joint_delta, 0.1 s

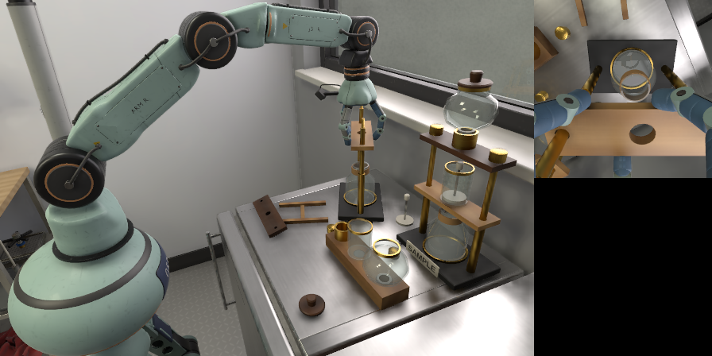R joints -3 47 51 -1 77 -26, 655 25 227, 1 -1 -100, 88 48 0, 67, tips 0 -40 146, 34 17 146, -40 22 147. Torso joints 314. Base. Camera 197 -715 589, 23 85 -48, 94 -32 -11

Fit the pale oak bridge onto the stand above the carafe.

R500509529500462496485t500504499i494501499m512494498 B500500500
